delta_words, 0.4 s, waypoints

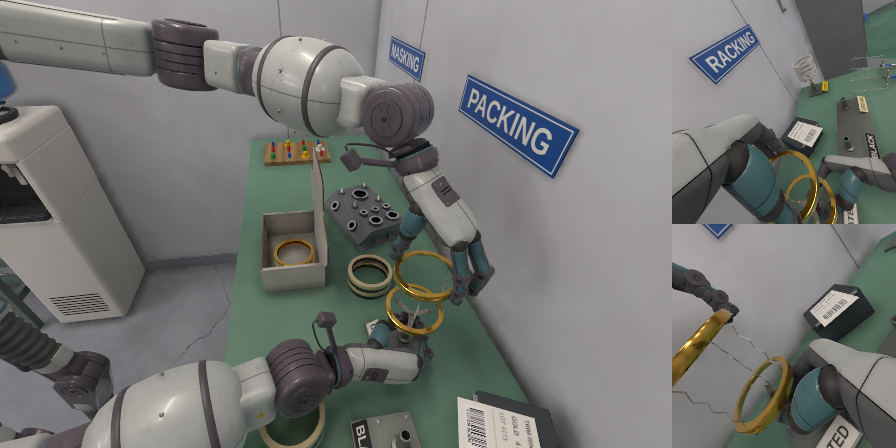R 156 530 354, 47 24 85, 84 17 -51, 5, tips 21 47 153, 29 67 155, 6 78 154. L 160 373 346, 0 100 1, -70 0 71, 102, tips 21 5 154, 30 -117 156, 6 -117 155. Base. Camera 1400, 1 62 78, 100 -2 0

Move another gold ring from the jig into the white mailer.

R left 1 tipaway 0 close 5t505520493i500482492m500494498 L left 50 up 30 away 20 cw 6 close 15t500480503i499515501m500506500 B500500500
